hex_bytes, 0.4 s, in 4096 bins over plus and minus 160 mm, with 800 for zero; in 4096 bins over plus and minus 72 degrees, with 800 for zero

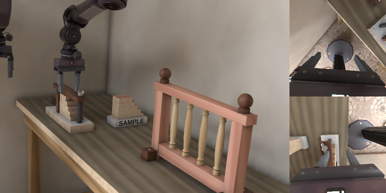R -272 370 1529, 0 100 -1, -82 -1 -57, 56. L -601 361 1688, 0 100 0, 95 -1 -32, 110. Base. Camera 540, 2 24 97, 100 -7 0

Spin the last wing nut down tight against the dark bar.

8C46B280B7FC7FB6ED7DF7FF7FC800800800800000800800800
